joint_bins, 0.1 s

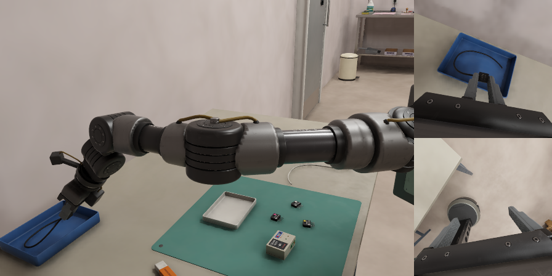R joints -10 138 21 117 -68 43 140, 393 -427 254, 0 0 -100, 0 -100 0, 110. L joints 120 80 -125 57 -52 -6 -70, 485 869 78, 44 43 -79, 70 -71 0, 21. Torso joints 645. Base. Camera -370 892 576, 84 -40 -38, -44 -90 -4

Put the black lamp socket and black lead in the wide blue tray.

128 128 128 128 128 128 128 255 118 125 131 123 134 132 129 0 128 128 128 128
